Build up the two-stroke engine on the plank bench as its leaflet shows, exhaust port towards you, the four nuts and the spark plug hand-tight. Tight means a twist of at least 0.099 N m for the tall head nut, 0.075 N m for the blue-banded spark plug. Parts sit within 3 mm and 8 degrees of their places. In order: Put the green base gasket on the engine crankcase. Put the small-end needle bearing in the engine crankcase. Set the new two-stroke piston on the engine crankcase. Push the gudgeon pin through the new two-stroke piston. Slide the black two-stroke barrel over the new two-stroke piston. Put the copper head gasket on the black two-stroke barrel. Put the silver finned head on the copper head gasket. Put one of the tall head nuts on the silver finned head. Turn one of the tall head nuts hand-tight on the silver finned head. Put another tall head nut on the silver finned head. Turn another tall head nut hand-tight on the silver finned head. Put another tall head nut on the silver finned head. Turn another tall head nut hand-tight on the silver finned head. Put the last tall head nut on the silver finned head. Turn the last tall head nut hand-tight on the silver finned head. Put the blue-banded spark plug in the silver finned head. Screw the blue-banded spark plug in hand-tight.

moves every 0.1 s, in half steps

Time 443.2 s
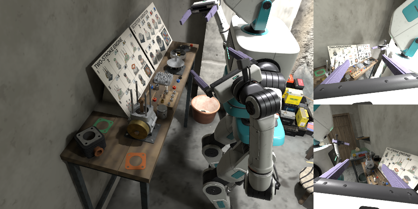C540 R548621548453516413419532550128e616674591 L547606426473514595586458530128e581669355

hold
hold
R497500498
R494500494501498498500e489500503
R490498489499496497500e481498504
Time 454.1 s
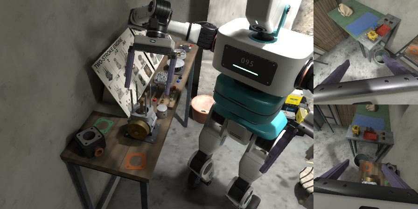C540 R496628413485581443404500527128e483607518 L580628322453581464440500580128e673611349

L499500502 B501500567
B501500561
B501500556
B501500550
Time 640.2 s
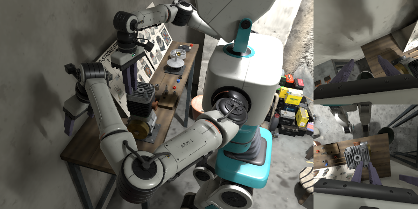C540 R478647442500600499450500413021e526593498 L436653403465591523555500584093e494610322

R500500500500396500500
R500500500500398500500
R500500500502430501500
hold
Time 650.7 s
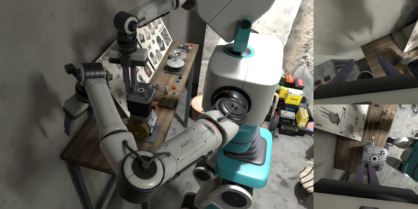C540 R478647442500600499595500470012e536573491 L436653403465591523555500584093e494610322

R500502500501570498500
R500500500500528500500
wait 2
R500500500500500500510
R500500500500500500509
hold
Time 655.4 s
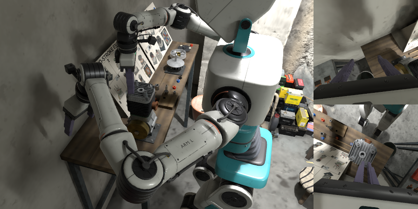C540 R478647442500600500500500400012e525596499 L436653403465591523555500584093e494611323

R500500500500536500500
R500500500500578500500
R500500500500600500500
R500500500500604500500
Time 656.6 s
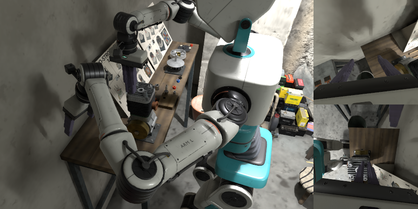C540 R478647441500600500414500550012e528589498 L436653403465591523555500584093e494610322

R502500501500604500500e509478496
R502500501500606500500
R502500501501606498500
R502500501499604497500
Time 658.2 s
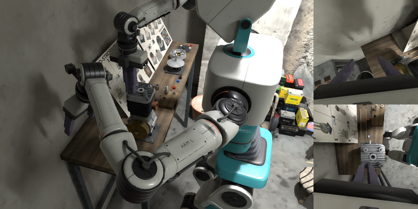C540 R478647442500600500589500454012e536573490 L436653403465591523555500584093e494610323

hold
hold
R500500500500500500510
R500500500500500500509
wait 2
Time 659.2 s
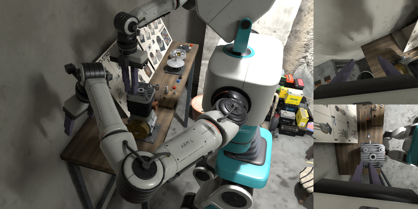C540 R478647442500600500592500462021e536573490 L436653403465591523555500584093e494610323

R500500500500408500500
R500500500500396500500
R500500500500394500500
R500500500500394500500e491516511
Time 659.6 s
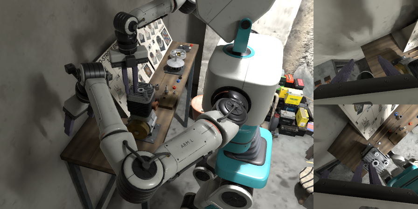C540 R478647442500600499592500539021e533577493 L436653403465591523555500584093e494610323

R500500500500396500500
R500500500500396500500
R500500500500394500500
R500500500499394502500
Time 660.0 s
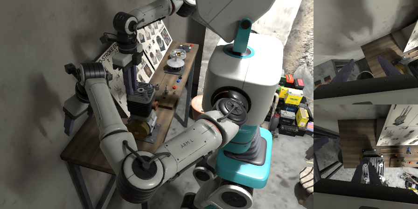C540 R478647442500600500536500593021e531581495 L436653403465591523555500584093e494610322

R500500500499396502500
R500502500500396500500
R500500500500394500500
R500500500500394500500
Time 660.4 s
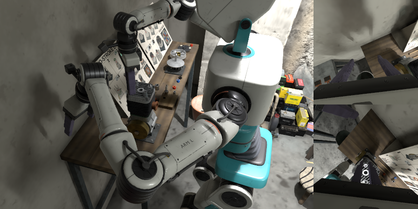C540 R478647442500600499458501591021e529586497 L436653403465591523555500584093e494610322

R500500500500396500500
R500500500500396500500
R498500499499394502500e496508502
R500500500499394502500
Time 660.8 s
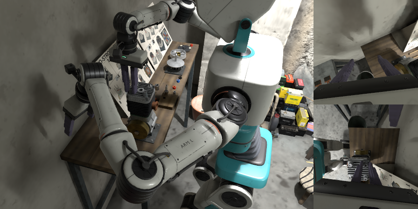C540 R478647442500600499405500532021e528589498 L436653403465591523555500584093e494611322

R500500500500396500500
R500502500500396500500
R500500500500394500500
R502500501502394501500
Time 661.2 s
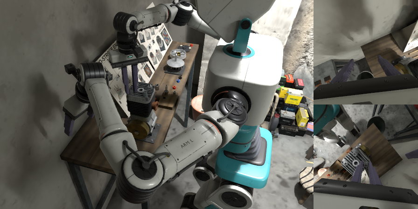C540 R478647442500600499411500454021e526592499 L436653403465591523555500584093e494611323

R501500498500394500500
R500500500500394500500
R500500500500396500500
R500500500500396500500
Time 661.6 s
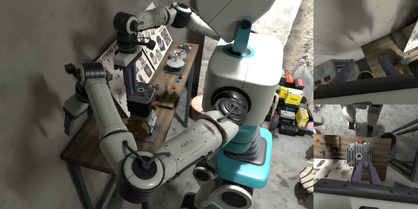C540 R478647442500600499471500404021e525595499 L436653403465591523555500584093e494611323

R500500500500412500500
R500502500500452500500
hold
R500500500
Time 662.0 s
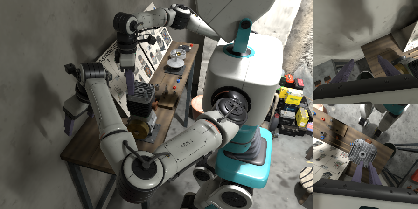C540 R478648442501600499502499400021e525597499 L436653403465591523555500584093e494611323

R500498500502500501479
hold
hold
hold
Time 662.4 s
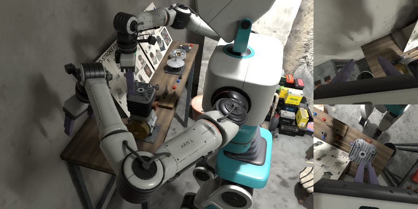C540 R478647442500600500502500400012e525596498 L436653403465591523555500584093e494611323

hold
hold
R500502500500516500500
R500502500500556500500
R500502500500588500500
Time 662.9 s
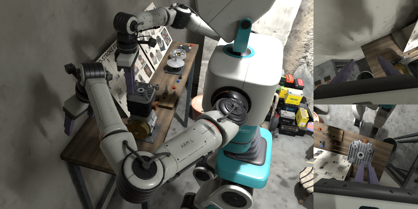C540 R478647442500600500474500403012e525596498 L436653403465591523555500584093e494610323

R500502500500598500500
R500502500500600500500e506484501
R500502500500600500500
R499502502500600500500
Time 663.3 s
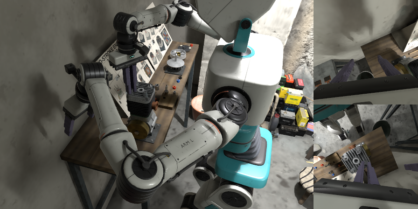C540 R478647441500600500415500448012e526593498 L436653403465591523555500584093e494610322

R499502502500600500500
R501502503500602500500
R502502501500602500500
R502502501500600500500
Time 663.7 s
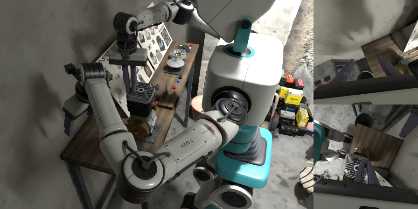C540 R478647441500600500403500522012e527590498 L436653403465591523555500584093e494610322

R502502501500600500500
R502502501500600500500
R502502501500600500500
R502502501500600500500e509480496
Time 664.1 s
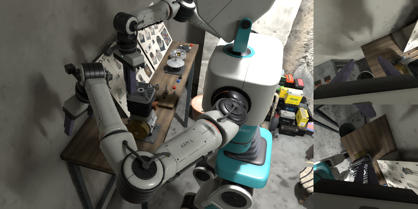C540 R478647441500600500445500584012e528587497 L436653403465591523555500584093e494610322

R502502501500600500500
R502502501498600499500
R502502501498600499500
R502502501501600498500
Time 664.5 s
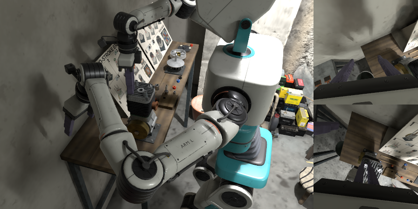C540 R478647442500600499519501598012e530583497 L436653403465591523555500584093e494610322

R503502499501600498500
R503502499501600498500
R503502499500600500500e512478489
R503502499500592500500
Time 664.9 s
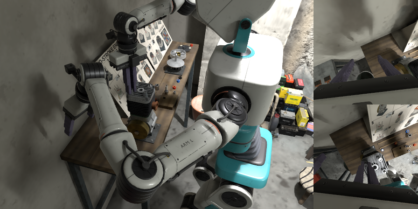C540 R478647442500600500581500558012e532579495 L436653403465591523555500584093e494611323

R503502499498572499500
R503502499498556499500
R503502499501550498500
R501502498501548498500
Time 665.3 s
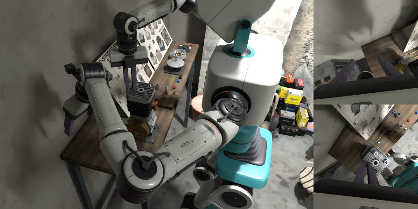C540 R478647442500600500598500519012e534577493 L436653403465591523555500584093e494611323

R501502498500548500500
R501502498500542500500
R500502500500524500500
hold
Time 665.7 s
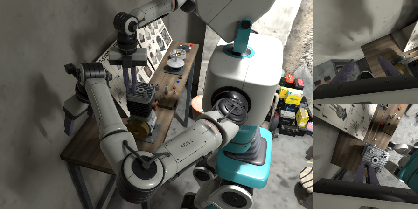C540 R478647442500600500600500496012e534575492 L436653403465591523555500584093e494611323

hold
R500502500500502500511
hold
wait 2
R500500500
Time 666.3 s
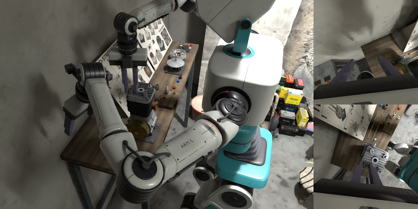C540 R478648442500600500600500495023e534575492 L436653403465591523555500584093e494611323

hold
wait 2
R500492500
R502482501499498502500
R503470507500490507500
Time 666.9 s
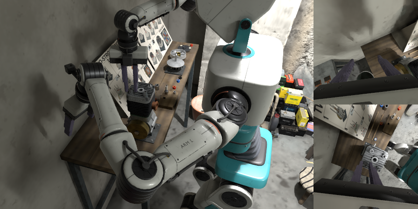C540 R479645442499600499600501496023e535575492 L436653403465591523555500584093e494611323

R505462515502482515500
R510462525502468527500
R518470539505454534500
R525486551508442536500
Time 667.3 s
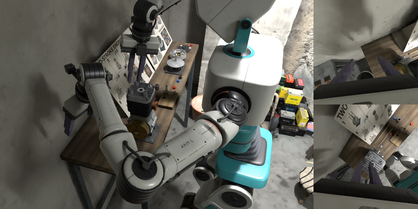C540 R481638449477597499594522525023e544566503 L436653403465591523555500584093e494611322

R531500557513434532500
R539514562519430526500e560496589
R543524563523428519500e553508585
R545534564527428510500e543522579
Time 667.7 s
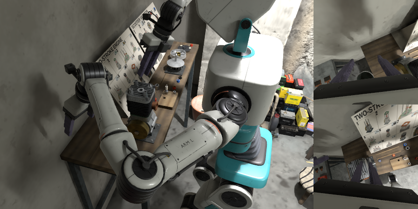C540 R490641462460592496562530573023e558565524 L436653403465591523555500584093e494610322

R547540565530428505500
R545546564532428501500
R546548562531428496500
R546550559530428490500
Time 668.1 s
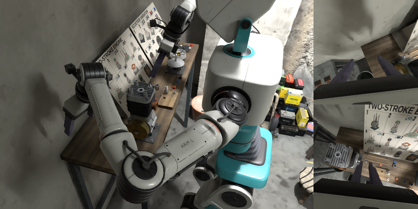C540 R500651476463593495512510599023e566574539 L436653403465591523555500584093e494610322

R544552558527428484500e520542543
R546554555525432475500
R549554554522436469500
R549560557514444466500
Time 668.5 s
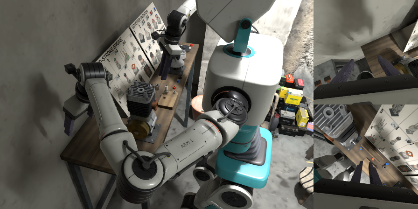C540 R511663488483599497463497593023e568583547 L436653403465591523555500584093e494610322

R550566560510456469500
R552572563508470476500
R550576564505482484500e529540530
R545578561503492492500e539538529
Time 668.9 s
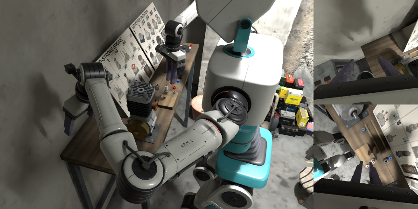C540 R522680502500600499444501583023e572593554 L436653403465591523555500584093e494610322

R536574551
R525560535
R515546521
R507530511
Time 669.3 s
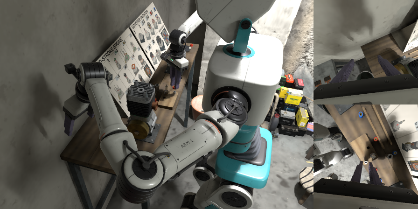C540 R527692509500600499444501583023e579600558 L436653403465591523555500584093e494611322

R502516504
R498506499
R498502499
hold
hold
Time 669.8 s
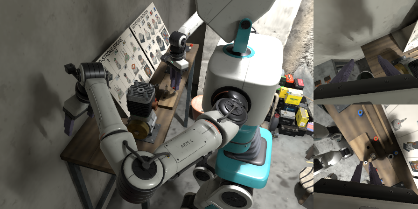C540 R527694509500600500444500583023e578602559 L436653403465591523555500584093e494611323

R500508500
R500518500
R500530500
R500536500
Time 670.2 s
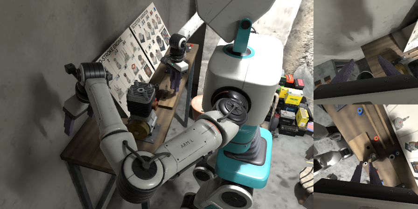C540 R527698510500600500444500583023e577603559 L436653403465591523555500584093e494611323

R501530498
R501520498
hold
R500502500
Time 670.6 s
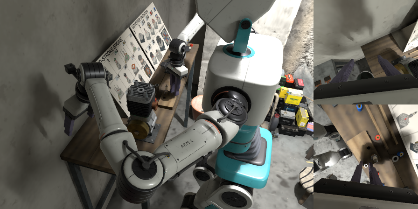C540 R527702509500600500444500583023e575605559 L436653403465591523555500584093e494611323

hold
R500500500500500500477
hold
hold
hold
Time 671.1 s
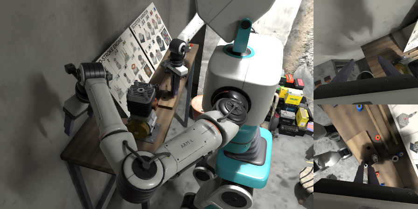C540 R527702509500600500444500583012e575605559 L436653403465591523555500584093e494611323

hold
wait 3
R500490500
R500478500
R498456499
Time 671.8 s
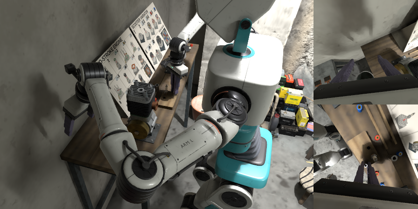C540 R527700509500600500444500583012e576605559 L436653403465591523555500584093e494611323

R498432496
R496412491
R492398486502496501500
R486396477502486508500
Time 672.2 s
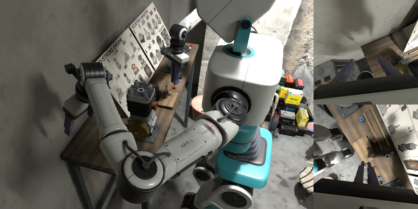C540 R526681507499600500443499582012e580598558 L436653403465591523555500584093e494611323

R479400470502476515500e510458487
R475412465504460524500e515464491
R473426464505446529500e518476494
R473440464510436530500
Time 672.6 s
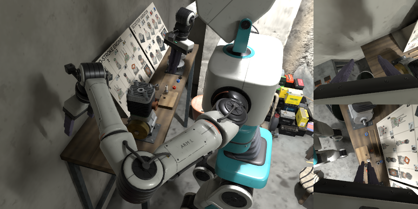C540 R521662500482598500423485562012e583590556 L436653403465591523555500584093e494610323

R471448463514432530500
R472454459519428526500
R473456457522428518500e483478485
R472460454526428511500e469472478
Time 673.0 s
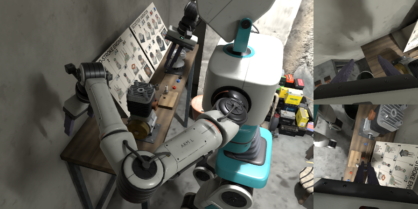C540 R514651491463593499407464511012e582587554 L436653403465591523555500584093e494610322

R473462453528426508500e462472474
R472466450529426506500e457474471
R474468448530426505500e452476468
R472474447531426503500e447478464
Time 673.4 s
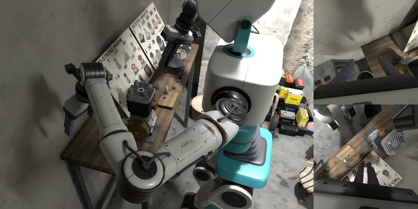C540 R508643480460592498420464452012e572581547 L436653403465591523555500584093e494611323

R472476447531428500500e444480461
R473480445529428495500e442484457
R474482444529426492500e441490454
R476486445526426488500e439496450
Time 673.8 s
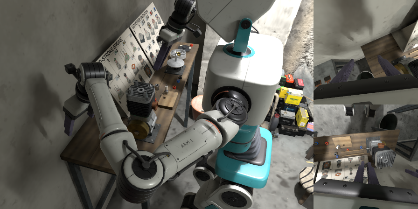C540 R502638468465594498459482411012e559577537 L436653403465591523555500584093e494610323

R477490446523428482500e436502444
R479492447520430475500e432508439
R482496449515432472500e433514434
R487504457511440471500e442518438
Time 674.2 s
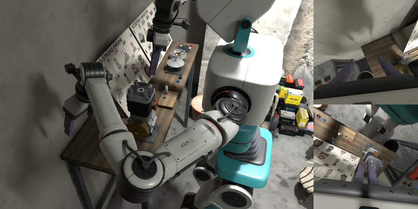C540 R498636456484599498510499400012e544578524 L436653403465591523555500584093e494610323

R492512467507452474500
R494520480504470482500
R496524491504484490500
R499520497502492497500
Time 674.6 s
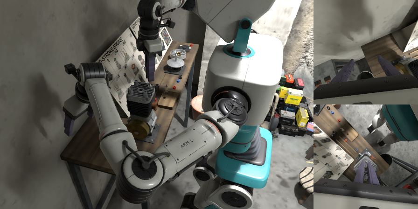C540 R497640451500600500535500406012e536583515 L436653403465591523555500584093e494610323

R498514499
hold
hold
hold
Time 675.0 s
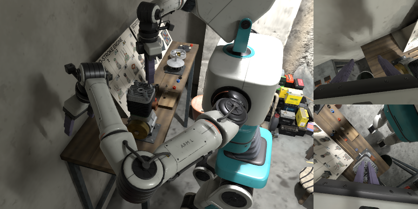C540 R496642451500600500536500407012e535584515 L436653403465591523555500584093e494610323

R503502499
R503506499
R502510501
R502512501
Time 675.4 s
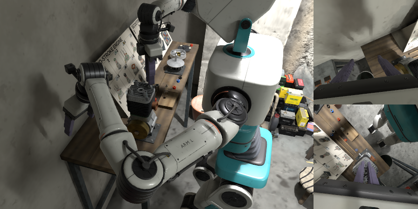C540 R497644451500600500536500407012e535584515 L436653403465591523555500584093e494610322

R500510500
R500508500
hold
R500502500
